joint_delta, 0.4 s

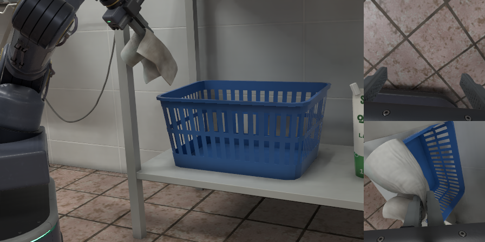R joints -3 -67 -22 127 -70 75 -51, 83 -522 630, 29 -62 -73, 30 -66 69, 7. L joints -40 64 -14 90 -7 38 38, 443 -48 307, 0 0 -100, 0 -100 0, 110. Torso joints 19. Camera -1184 -254 689, 94 -26 -23, -28 -96 -6

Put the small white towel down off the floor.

R392509335418353380492501 L501502500500500498500500 T501
